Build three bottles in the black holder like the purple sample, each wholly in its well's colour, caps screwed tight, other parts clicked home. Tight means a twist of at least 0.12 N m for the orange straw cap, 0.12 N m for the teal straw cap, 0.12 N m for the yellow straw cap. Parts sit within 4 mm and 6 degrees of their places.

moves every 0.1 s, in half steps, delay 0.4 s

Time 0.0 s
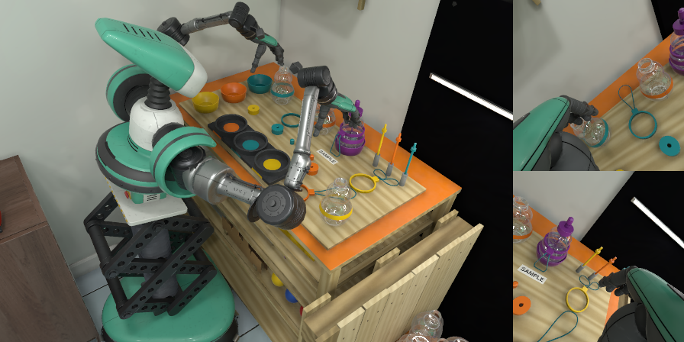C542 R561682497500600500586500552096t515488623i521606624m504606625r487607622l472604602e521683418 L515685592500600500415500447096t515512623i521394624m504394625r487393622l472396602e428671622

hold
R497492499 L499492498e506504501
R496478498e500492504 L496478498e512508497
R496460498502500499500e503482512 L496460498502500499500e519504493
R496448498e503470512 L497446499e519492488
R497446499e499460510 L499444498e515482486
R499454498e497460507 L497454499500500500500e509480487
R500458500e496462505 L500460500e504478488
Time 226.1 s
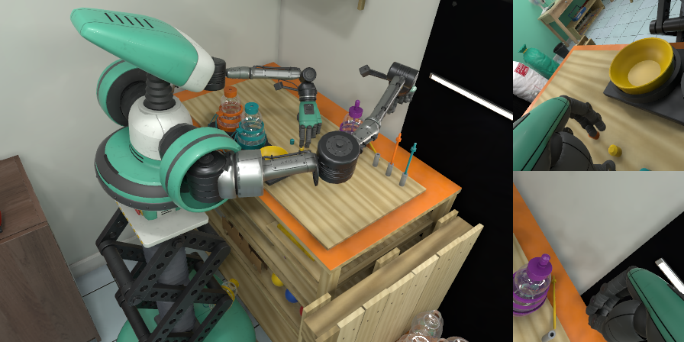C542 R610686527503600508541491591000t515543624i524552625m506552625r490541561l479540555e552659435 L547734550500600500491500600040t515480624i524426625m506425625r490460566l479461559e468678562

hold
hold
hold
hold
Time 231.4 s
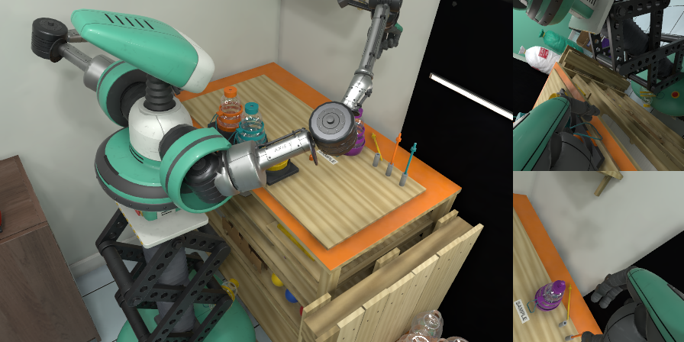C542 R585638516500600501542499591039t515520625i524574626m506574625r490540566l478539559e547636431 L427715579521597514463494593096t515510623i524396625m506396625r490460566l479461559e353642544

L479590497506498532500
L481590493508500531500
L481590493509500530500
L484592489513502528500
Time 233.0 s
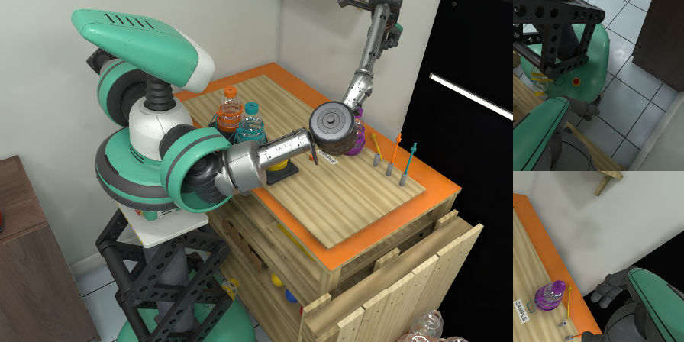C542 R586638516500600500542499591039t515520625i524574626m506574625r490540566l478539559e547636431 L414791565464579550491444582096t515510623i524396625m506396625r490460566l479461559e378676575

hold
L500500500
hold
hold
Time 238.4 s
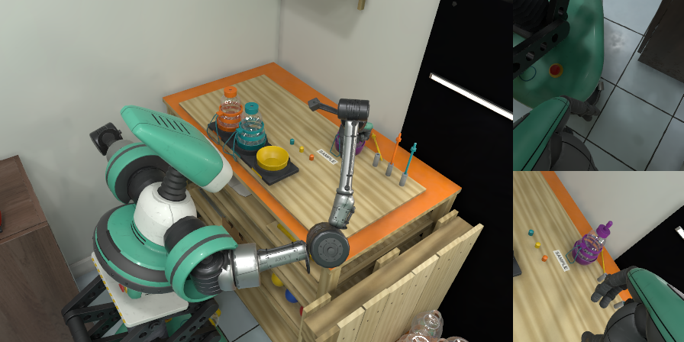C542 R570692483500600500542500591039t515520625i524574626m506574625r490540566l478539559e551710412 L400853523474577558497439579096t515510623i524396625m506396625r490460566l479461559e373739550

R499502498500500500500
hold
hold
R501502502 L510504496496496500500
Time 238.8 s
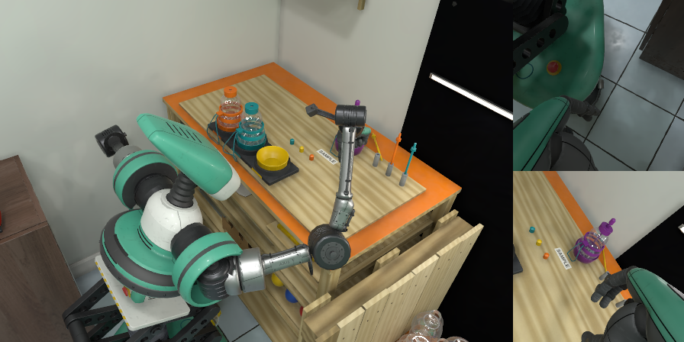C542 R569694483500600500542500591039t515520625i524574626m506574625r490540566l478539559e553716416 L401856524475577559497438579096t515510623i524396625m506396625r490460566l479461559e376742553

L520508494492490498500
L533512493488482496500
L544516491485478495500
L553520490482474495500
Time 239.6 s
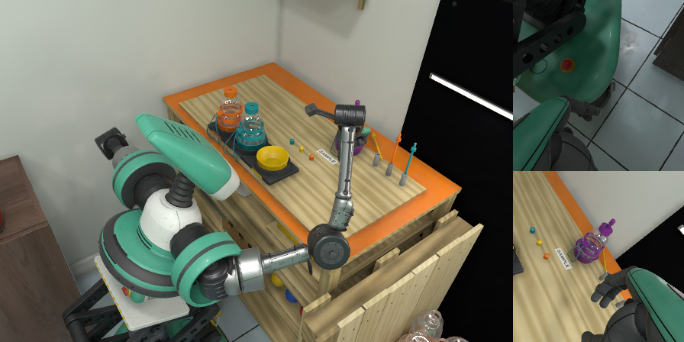C542 R569694483500600500542500591039t515520625i524574626m506574625r490540566l478539559e552716416 L405858523471580552489443581096t515510623i524396625m506396625r490460566l479461559e376745552

L558524487480470494500
L558524487480470494500
L558524483478472495500
L561522473476472496500e520548487
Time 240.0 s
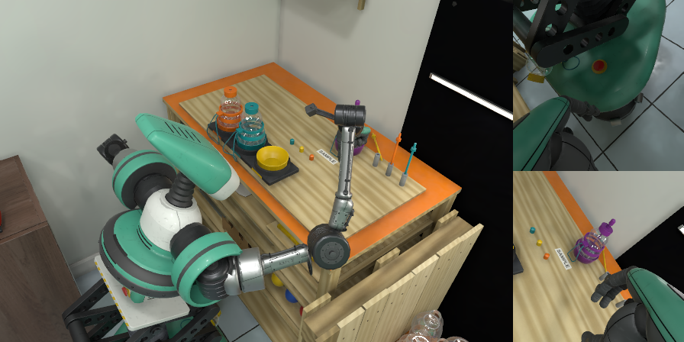C542 R569694483500600500542500591039t515520625i524574626m506574625r490540566l478539559e553716416 L419864519466589531467458585096t515510623i524396625m506396625r490460566l479461559e377752551

L562522463476474499500e527556483
L563522451474478504500
L563524439474482507500
L564522433474482507500
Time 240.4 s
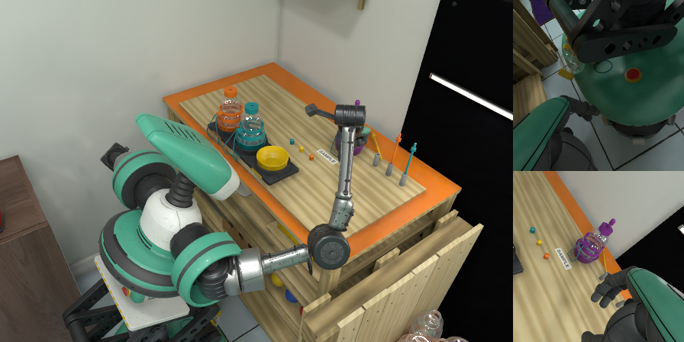C542 R569694483500600500542500591039t515520625i524574626m506574625r490540566l478539559e553716416 L429868516465593513451470582096t515510623i524396625m506396625r490460566l479461559e379761548

L563522432472484508500
L564522433473484510500
L565522431473484510500
L565522431475482509500
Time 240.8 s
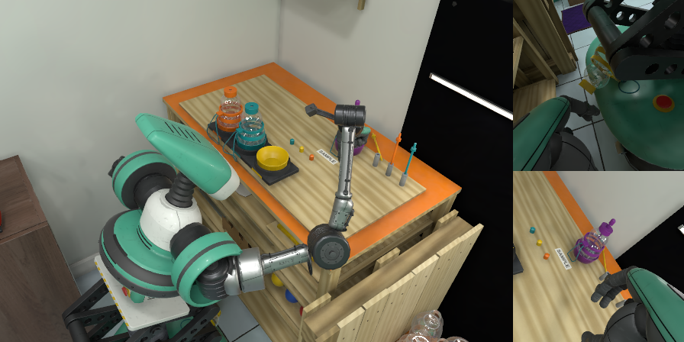C542 R569694483500600500542500591039t515520625i524574626m506574625r490540566l478539559e553716416 L443874505463592488436484576096t515510623i524396625m506396625r490460566l479461559e385774544

L562522433474484507500
L555520442478486507500
L547516451482488505500
L533512465486490504500
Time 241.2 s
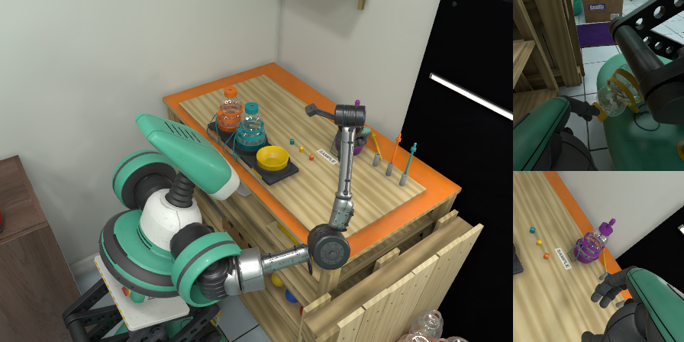C542 R569694483500600500542500591039t515520625i524574626m506574625r490540566l478539559e553716416 L456878491460585466429494570096t515510623i524396625m506396625r490460566l479461559e395787535

L521508477490494504500
L509504487
hold
hold
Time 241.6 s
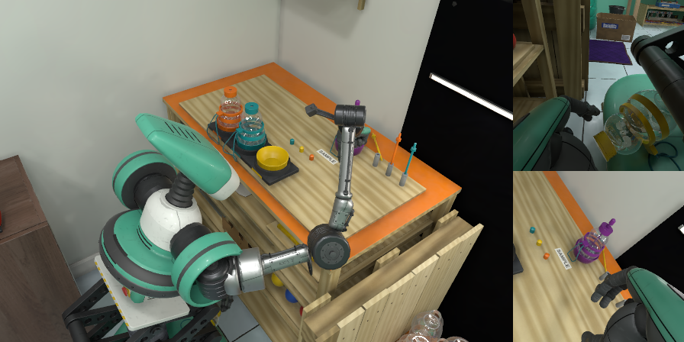C542 R569694483500600500542500591039t515520625i524574626m506574625r490540566l478539559e553716416 L468882478460576449422501563096t515510623i524396625m506396625r490460566l479461559e405796526

L500500500
hold
L498502497500498500500
L492506491
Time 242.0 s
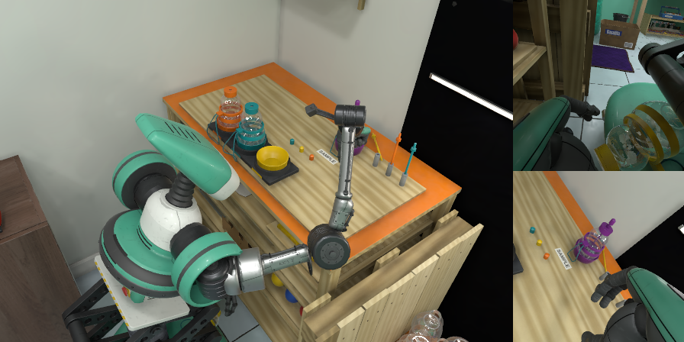C542 R569694483500600500542500591039t515520625i524574626m506574625r490540566l478539559e553716416 L471883475460573445420502560096t515510623i524396625m506396625r490460566l479461559e409798523

L486510481499498503500
L481512474498498504500
L479514471498498504500
L481518470498498504500
L483520473
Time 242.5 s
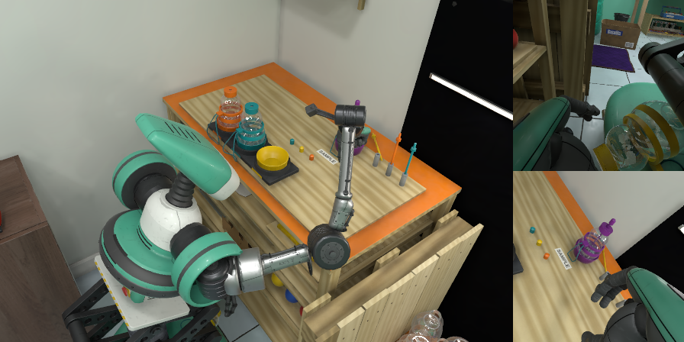C542 R569694483500600500542500591039t515520625i524574626m506574625r490540566l478539559e553716416 L470884474460573444420502560096t515510623i524396625m506396625r490460566l479461559e408798522

L486520478e505504490
L488518484
L494516490
hold
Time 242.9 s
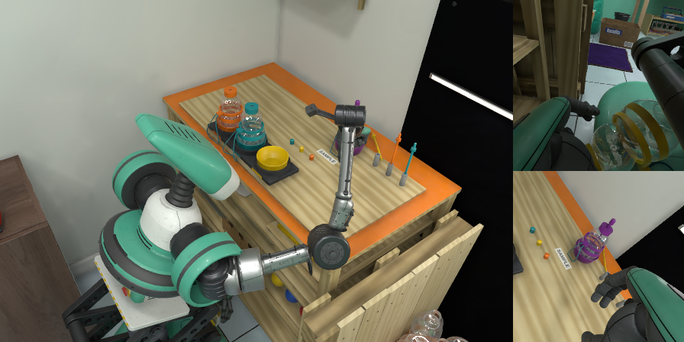C542 R569694483500600500542500591039t515520625i524574626m506574625r490540566l478539559e553716416 L466887468459571443419500559096t515510623i524396625m506396625r490460566l479461559e407799519

L493510497r500500503l500500501
L492508498
hold
Lr499500504
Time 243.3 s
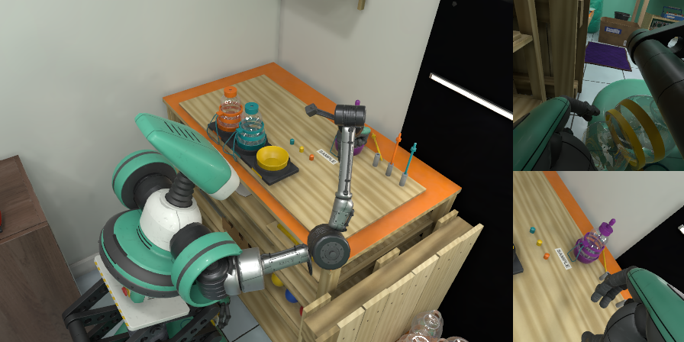C542 R569694483500600500542500591039t515520625i524574626m506574625r490540566l478539559e553716416 L464890465459571443419501558096t515510623i524396625m506396625r490460564l479461559e408799518

Lt500494501i500503500m500503500
L492506498501500502500t500492501i500505500m500506500r500500503
L493506497506500498500t500493500i500505500r500500503
L493504497507500496500t500495500i500505500m500506500
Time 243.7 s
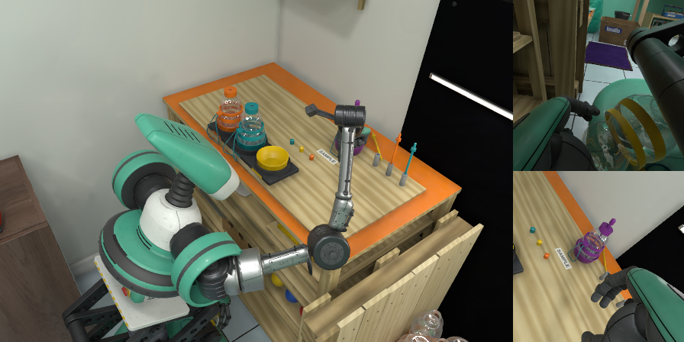C542 R569694483500600500542500591039t515520625i524574626m506574625r490540566l478539559e553716416 L465890465460572443419501558096t515510623i524396625m506396625r491460563l479461560e408799517

L495502496507500496500t500495500i500506500m500506500
Lt500494500i500506500m500506500
L496500498502500499500t500494500i500506500m500505500
Lt500494500i500506500m500505500
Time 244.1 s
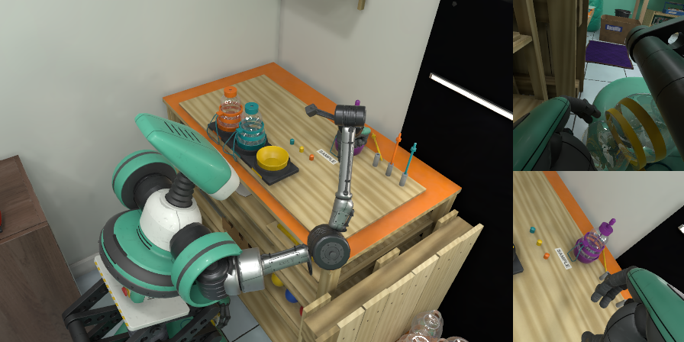C542 R569694483500600500542500591039t515520625i524574626m506574625r490540566l478539559e553716416 L465890465461574445419500558086t515503624i524401625m506401625r490460564l479461560e407799518

Lt500494500i500506500m500505500
Lt499500500i500506500m500505500
Li500501500m500505500
Lm500505500
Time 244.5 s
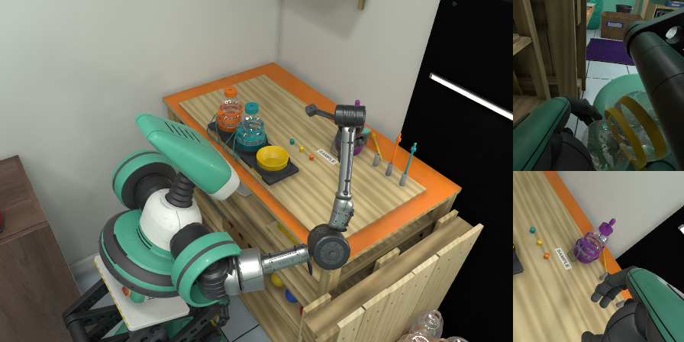C542 R569694483500600500542500591039t515520625i524574626m506574625r490540566l478539559e553716416 L464890464463577448419500558074t515497624i524408625m506407625r490460565l479461560e405799518

L500502500t500499500i500501500m501500500
Lt501483500i499509500m500506499r500499500l500500498
Lt502468496i499516499m500513497r500499498
Lt503457492i498521498m499520496r500500497l501500497
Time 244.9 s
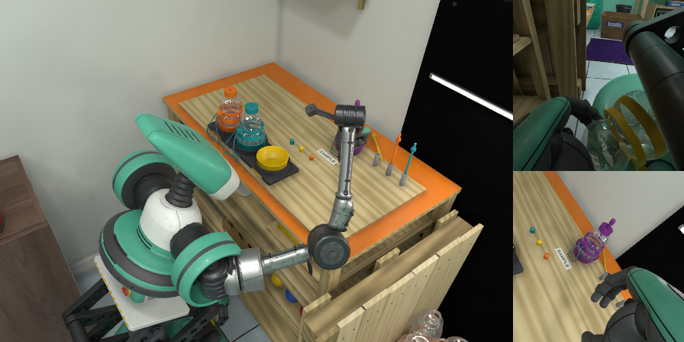C542 R569694483500600500542500591039t515520625i524574626m506574625r490540566l478539559e553716416 L464890464463577448419500558067t515495624i524413625m506413625r490460565l479461560e404799518

L500500500r500500497
Lt503458490i498523497m500520496r500500497l501499497
L501496502t502459490r500500497
L503488508l500500498
L503480517503498501500m500520495r500499497l500500498
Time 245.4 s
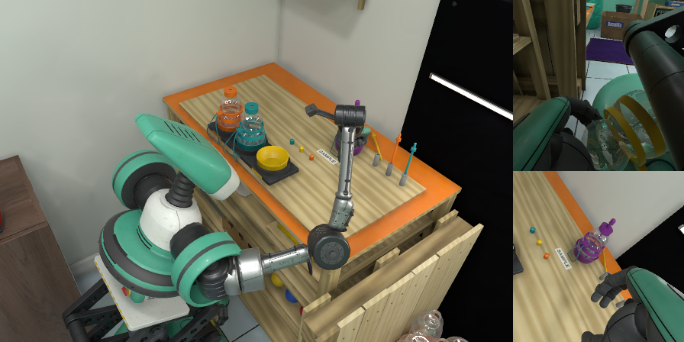C542 R569694483500600500542500591039t515520625i524574626m506574625r490540566l478539559e553716416 L464891464463577448419500559061t515492624i524415625m506416625r490459563l479461558e405799518

L503474527506498501500
L497470540510496501500r500499498l500499498
L493470552513494501500m500519496r499499499l500499498
L488472564517492504500
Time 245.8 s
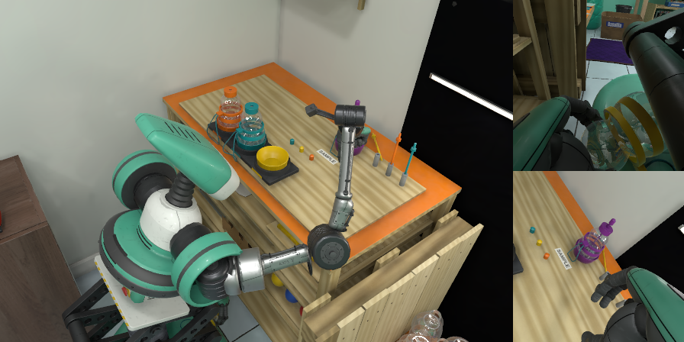C542 R569694483500600500542500591039t515520625i524574626m506574625r490540566l478539559e553716416 L464890465463577448419500558057t514490625i524417625m506417625r490460560l479460555e404798519

L485468573519490504500
L483468579521490503500
L483472579523490502500t499459490m501517496l500499499
L484478576523490502500
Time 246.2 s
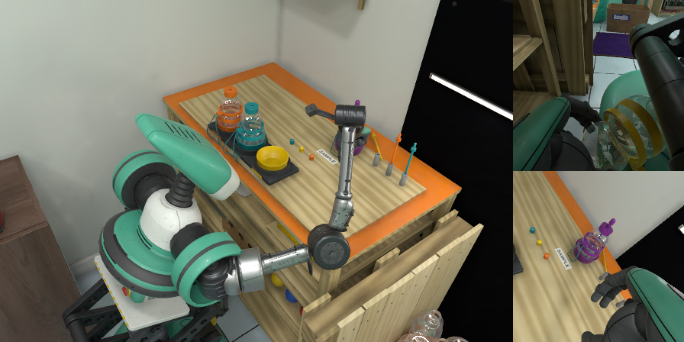C542 R569694483500600500542500591039t515520625i524574626m506574625r490540566l478539559e553716416 L464886471464581453417496556058t516491625i522417625m505419625r490457556l479459552e399795525

L484478576524490504500
L481484576525490503500
L481484576525490503500
L481484576525490503500
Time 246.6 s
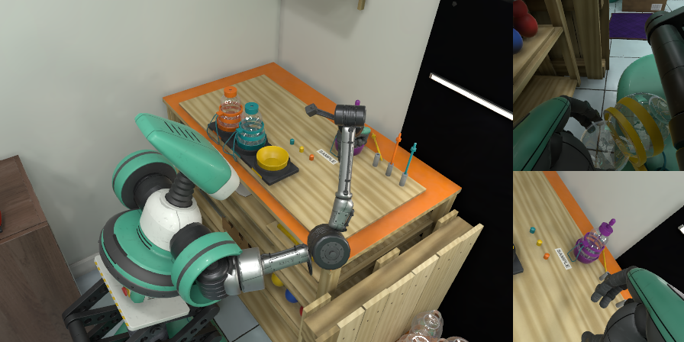C542 R569694483500600500542500591039t515520625i524574626m506574625r490540566l478539559e552716416 L461881486466587463414487549058t516491625i523417625m505419625r490457556l478459551e391787533

L484480576525490503500
L484478576526490500500
L480474577526492500500
L470466566522498505500
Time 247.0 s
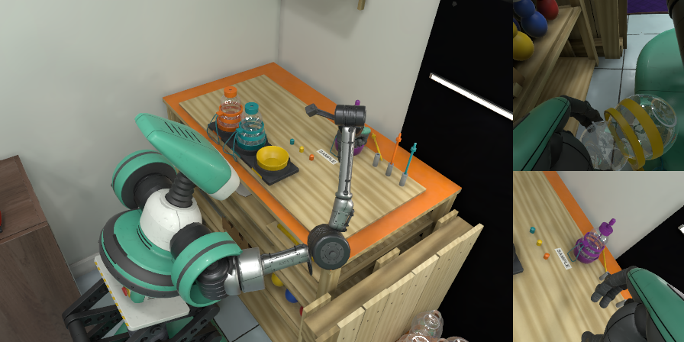C542 R569694483500600500542500591039t515520625i524574626m506574625r490540566l478539559e553716416 L457877504467592478410477538057t513490625i524418625m505418625r490457556l478458551e386779539

L458452550516510507500
L450444534511518507500t505460490
L448442526509522506500
L455450519505520508500
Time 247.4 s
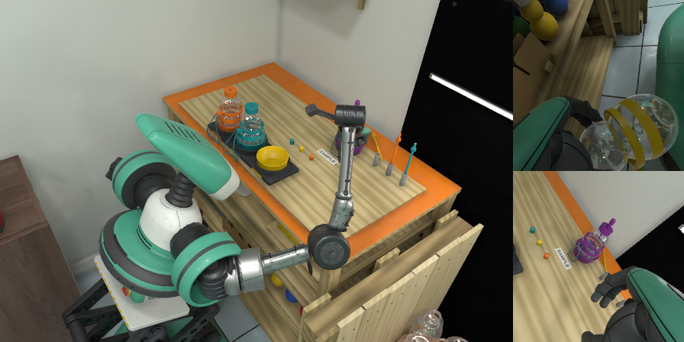C542 R569694483500600500542500591039t515520625i524574626m506574625r490540566l478539559e553716416 L455873518467594491408471528057t513490625i524418625m505418625r490457556l478458551e381771543

L466462514504516507500
L479478508
L490490504501504502500
hold
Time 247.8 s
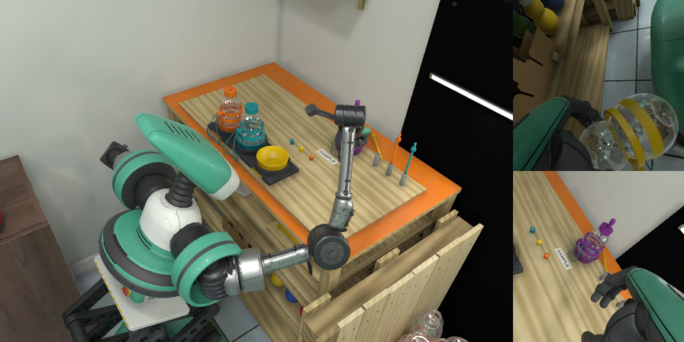C542 R569694483500600500542500591039t515520625i524574626m506574625r490540566l478539559e553716416 L445862529464593505412464532057t513490625i524417625m505418625r490457556l478458551e378756550

hold
hold
hold
hold
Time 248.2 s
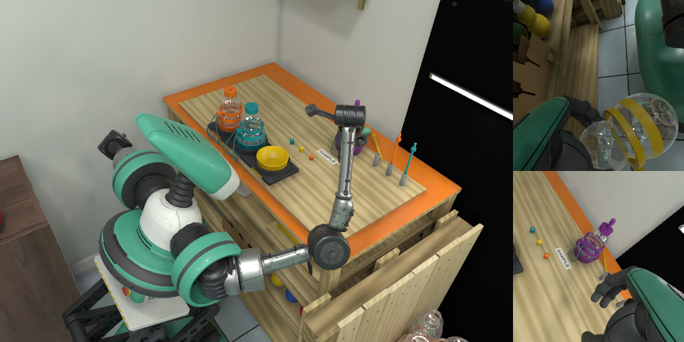C542 R569694483500600500542500591039t515520625i524574626m506574625r490540566l478539559e553716416 L440856531461592510416461538057t514490625i524417625m505418625r490457556l478458551e378748553

hold
hold
hold
hold
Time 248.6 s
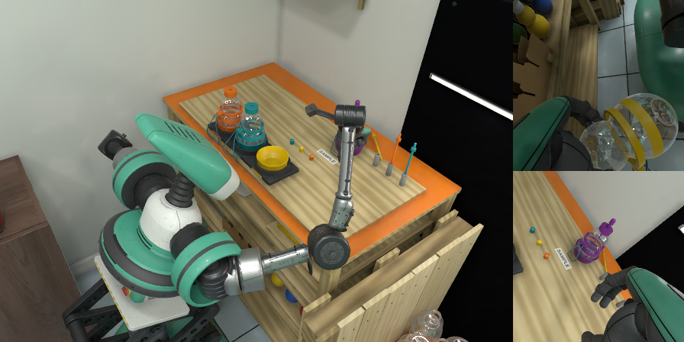C542 R569694483500600500542500591039t515520625i524574626m506574625r490540566l478539559e553716416 L440856531461592510416460538057t514490625i524417625m505418625r490457556l478458551e378748553

hold
hold
hold
hold
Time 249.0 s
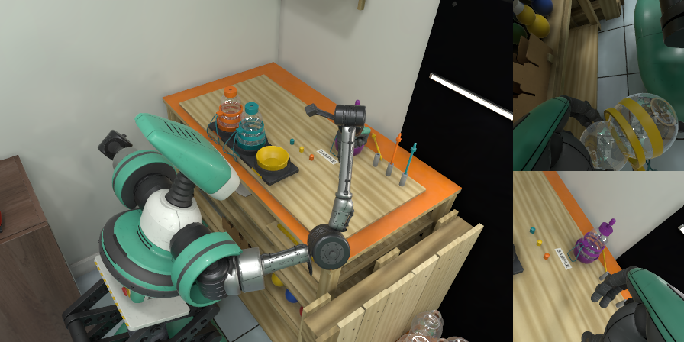C542 R569694483500600500542500591039t515520625i524574626m506574625r490540566l478539559e553716416 L440856531461592510416460538057t514490625i524417625m505418625r490457556l478458551e378748553

hold
hold
hold
hold
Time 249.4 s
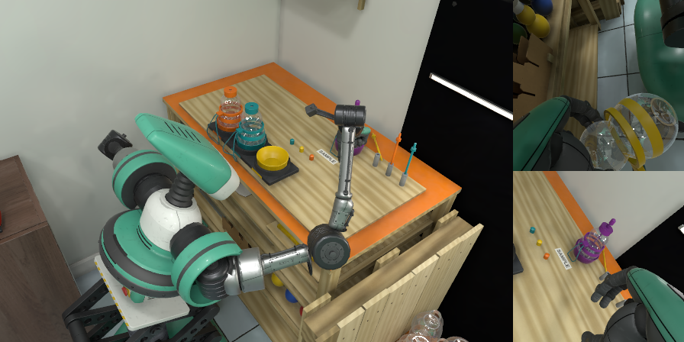C542 R569694483500600500542500591039t515520625i524574626m506574625r490540566l478539559e553716416 L440856531461592510416460538057t514490625i524417625m505418625r490457556l478458551e378748553

hold
hold
Lt505460490
hold
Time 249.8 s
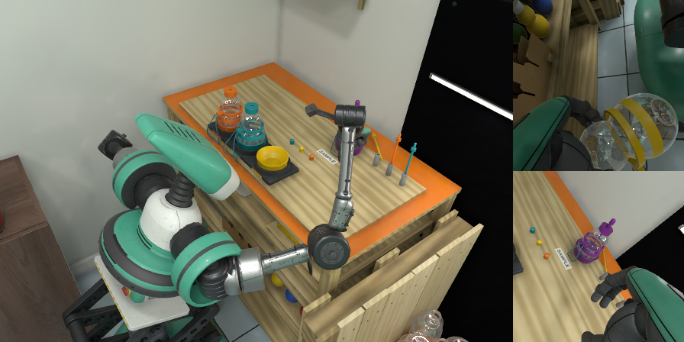C542 R569694483500600500542500591039t515520625i524574626m506574625r490540566l478539559e553716416 L440856531461592510416460538057t514490625i524417625m505418625r490457556l478458551e378748553

hold
hold
hold
hold
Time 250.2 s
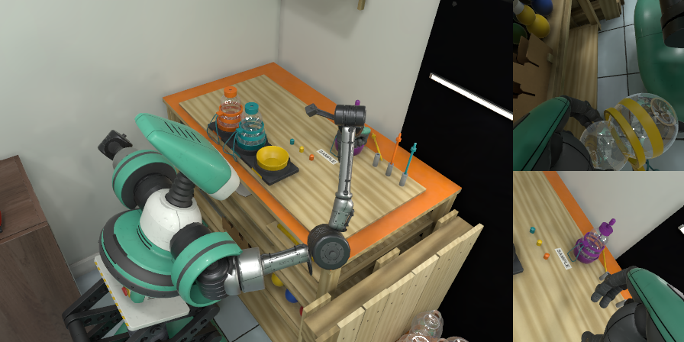C542 R569694483500600500542500591039t515520625i524574626m506574625r490540566l478539559e553716416 L440856531461592510416460538057t514490625i524417625m505418625r490457556l478458551e378748553

hold
hold
hold
hold
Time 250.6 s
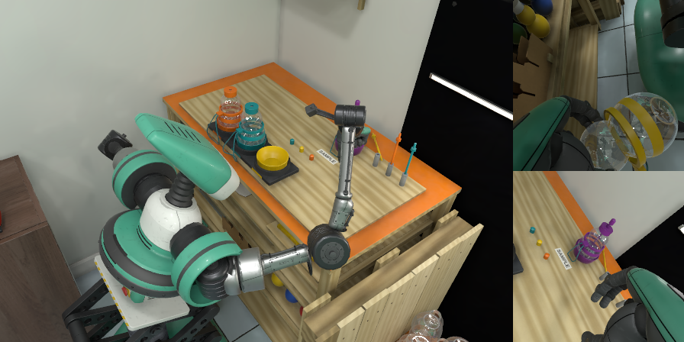C542 R569694483500600500542500591039t515520625i524574626m506574625r490540566l478539559e553716416 L440856531461592510416460538057t515490625i524417625m505418625r490457556l478458551e378748553

hold
hold
hold
hold
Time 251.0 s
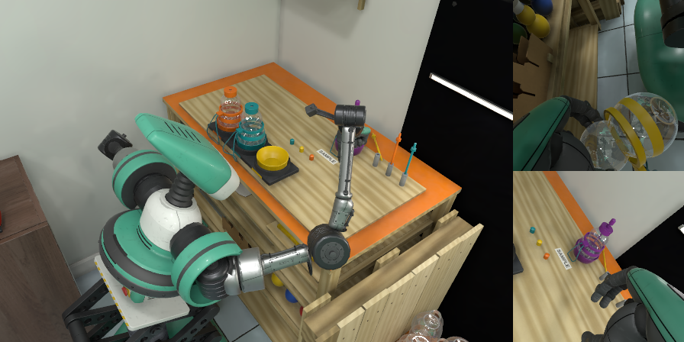C542 R569694483500600500542500591039t515520625i524574626m506574625r490540566l478539559e553716416 L440856531461592510416460538057t515490625i524417625m505418625r490457556l478458551e378748553

hold
R499494498 L500494500
R496484498502500499500e497490502 L501486502e499488498
R495470496e489478502 L501474502e494480494
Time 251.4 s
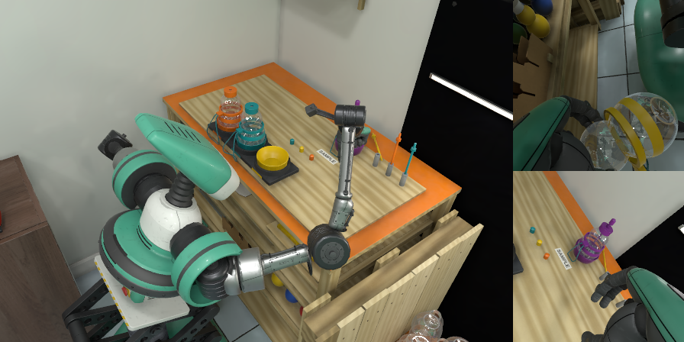C542 R569694483500600500542500591039t515520625i524574626m506574625r490540566l478539559e553716416 L440856531461592510416460538057t515490625i524417625m505418625r490457556l478458551e378748553

R494458494e486462500 L501462502501500497500e490472488
R495452496e483454499 L502456499e488468484
R497446499501500497500e480446498 L503448501e488462484
R497442499e478442499 L500444500e488458484
R499448498e479444497 L499446498e488460484
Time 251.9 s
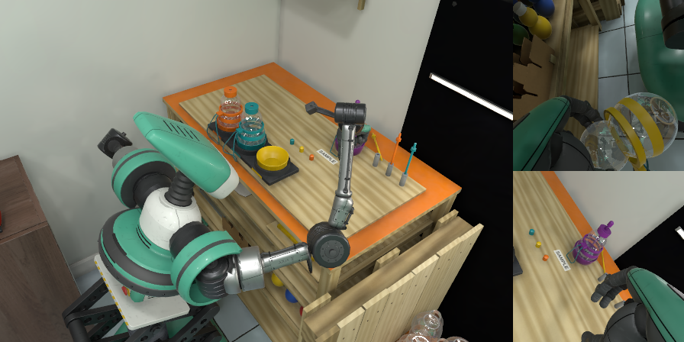C542 R569691483501600501542499591039t515520625i524574626m506574625r490540566l478539559e552714417 L440854532461592510416460538057t515490625i524417625m505418625r490457556l478458551e377746552

R500454500e482446495 L500452500e489464483
R501456502e482448495 L500456500t502460490e489466483
R501456502e482450495 L499456498e490466485
R500456500e483450496 L499454498e491464486
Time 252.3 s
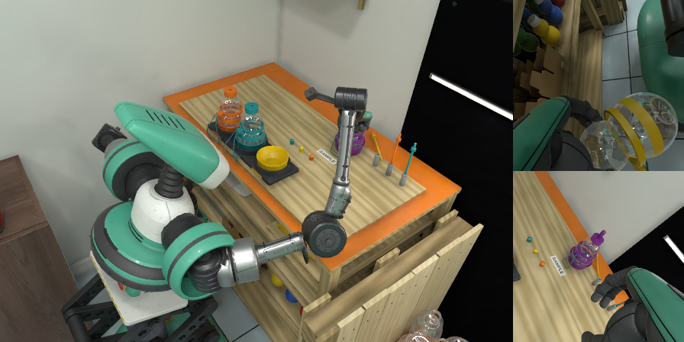C542 R568679482502600502542498591039t515520625i524574626m506574625r490540566l478539559e548703417 L441843531462592510416461538057t515490625i524417625m505418625r490457556l478458551e375738549

R500458500e483452496 L498456501e491464486
R500456500e483450496 L500454500e493464485
R500454500e483448496 L499454498e493464485
R500458500e483452496 L499456498e494464487
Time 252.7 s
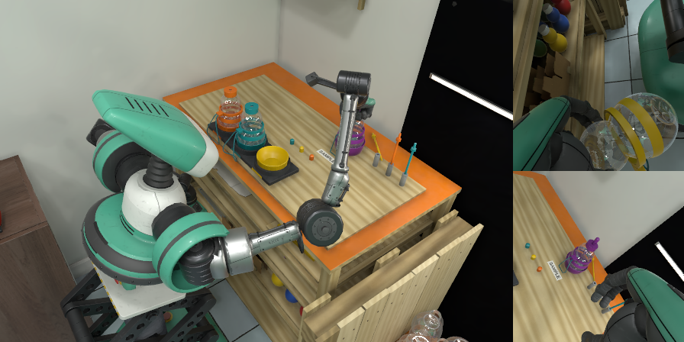C542 R568670482502600501542498591039t515520625i524574626m506574625r490540566l478539559e544691416 L441834531462592510416461538057t514490625i524417625m505418625r490457556l478458551e373730546

R500460500e483452496 L499458498e495464489
R503460501e485452498 L500456500e495464489
R503458501e483450499 L500456500e495464489
R501456502e484450501 L500456500e495464489
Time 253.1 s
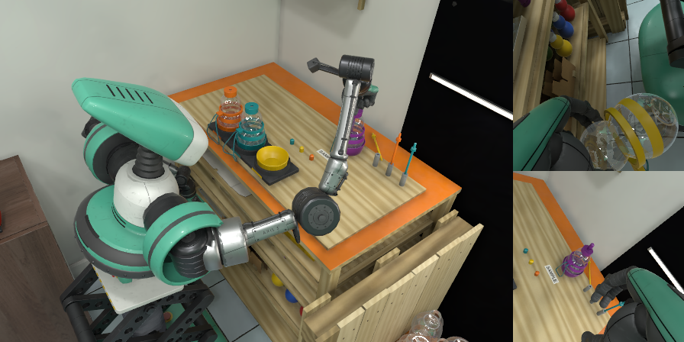C542 R568661482502600501542498591039t515520625i524574626m506574625r490540566l478539559e540681415 L441824532462592510416461538057t514490625i524417625m505418625r490457556l478458551e371723543

R500458500500500500500e484450501 L499458498e496464490
R500460500e486454500 L499458498e496466490
R503464501499500503500e486456500 L499460498e496466490
R501464502e487456501 L499460498e498466489
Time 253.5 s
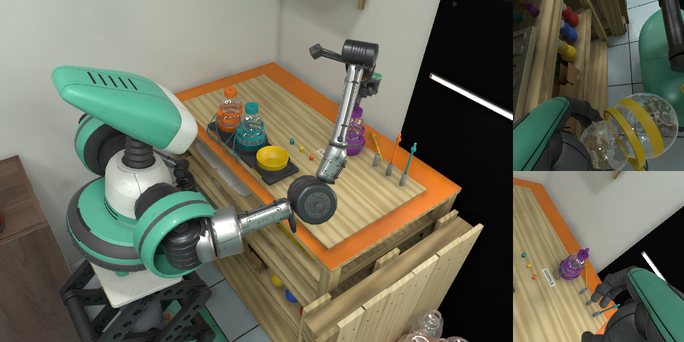C542 R568653482502600501542498591039t515520625i524574626m506574625r490540566l478539559e537671415 L440817531462592510416461538057t514490625i524417625m505418625r490457556l478458551e370716541

R501464502e487456501 L499462498498500501500e498466489
R501466502e488462500 L497466499e500470488
R503476501e491470501 L497474499e500476488
R503488501e493484504 L499484498501500502500e502486492
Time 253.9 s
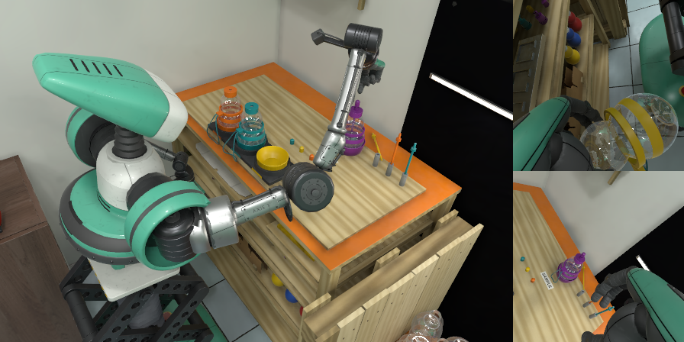C542 R568645482501600501542498591039t515520625i524574626m506574625r490540566l478539559e534662415 L440808531462592510416461538057t514490625i524417625m505418625r490457556l478458551e369708539

L502494499
hold
Lt504460490
L500496500
